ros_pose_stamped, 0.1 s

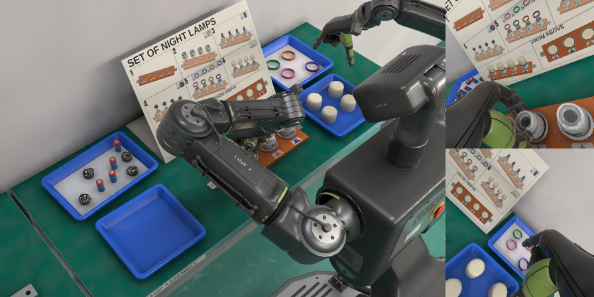R 432 -309 171, -1 0 -100, 98 18 -1, 72, tips 15 -12 123, 15 106 124, 6 43 74, -10 40 66, -21 39 60. L 403 42 66, 1 -2 -100, -94 -35 -1, 30, tips 15 -23 124, 24 -68 126, 6 -66 125, -10 -43 56, -22 -42 51. Base. Camera -256 712 1106, 50 -44 -75, -66 -75 0
right_pose: {position: {x: 0.4324, y: -0.3086, z: 0.1707}, orientation: {x: -0.642, y: -0.767, z: 0.001, w: 0.003}}
right_gripper: {position: 0.0717}
right_thumb: {thumb_x: 0.0151, thumb_y: -0.0123, thumb_z: 0.1230}
right_index: {index_x: 0.0155, index_y: 0.1055, index_z: 0.1238}
right_middle: {middle_x: 0.0059, middle_y: 0.0434, middle_z: 0.0740}
right_ring: {ring_x: -0.0101, ring_y: 0.0402, ring_z: 0.0664}
right_little: {little_x: -0.0214, little_y: 0.0391, little_z: 0.0599}
left_pose: {position: {x: 0.4032, y: 0.0415, z: 0.0664}, orientation: {x: 0.823, y: -0.568, z: 0.012, w: 0.005}}
left_gripper: {position: 0.0297}
left_thumb: {thumb_x: 0.0151, thumb_y: -0.0226, thumb_z: 0.1242}
left_index: {index_x: 0.0238, index_y: -0.0680, index_z: 0.1259}
left_middle: {middle_x: 0.0063, middle_y: -0.0665, middle_z: 0.1251}
left_ring: {ring_x: -0.0100, ring_y: -0.0426, ring_z: 0.0559}
left_little: {little_x: -0.0219, little_y: -0.0419, little_z: 0.0510}
base: {forward: 0.0000, left: 0.0000, turn_left: 0.000}

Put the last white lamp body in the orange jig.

right_pose: {position: {x: 0.4324, y: -0.3088, z: 0.1707}, orientation: {x: -0.642, y: -0.767, z: 0.002, w: 0.002}}
right_gripper: {position: 0.0716}
right_thumb: {thumb_x: 0.0149, thumb_y: -0.0120, thumb_z: 0.1231}
right_index: {index_x: 0.0157, index_y: 0.1056, index_z: 0.1242}
right_middle: {middle_x: 0.0059, middle_y: 0.0434, middle_z: 0.0739}
right_ring: {ring_x: -0.0101, ring_y: 0.0404, ring_z: 0.0663}
right_little: {little_x: -0.0211, little_y: 0.0383, little_z: 0.0604}
left_pose: {position: {x: 0.4031, y: 0.0408, z: 0.0604}, orientation: {x: 0.823, y: -0.569, z: 0.012, w: 0.004}}
left_gripper: {position: 0.0150}
left_thumb: {thumb_x: 0.0168, thumb_y: -0.0440, thumb_z: 0.1185}
left_index: {index_x: 0.0220, index_y: -0.0552, index_z: 0.1225}
left_middle: {middle_x: 0.0060, middle_y: -0.0571, middle_z: 0.1219}
left_ring: {ring_x: -0.0105, ring_y: -0.0420, ring_z: 0.0560}
left_little: {little_x: -0.0215, little_y: -0.0419, little_z: 0.0509}
